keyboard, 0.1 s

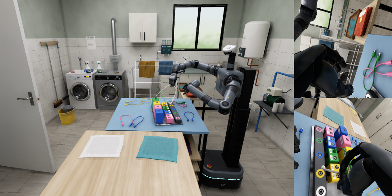R 277 499 1746, -1 100 -1, -53 -1 -85, 0, tips 18 36 108, 24 51 110, 6 45 64, -14 43 56. L 393 545 1692, -51 75 42, -36 26 -90, 44, tips 17 -16 124, 26 -77 125, 6 -77 125, -15 -77 121. Base. Camera 736, 0 34 94, 100 0 0

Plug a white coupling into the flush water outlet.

R> d1 f7 w1 thumb 0 -3 2 index 0 3 2 middle 0 0 -1
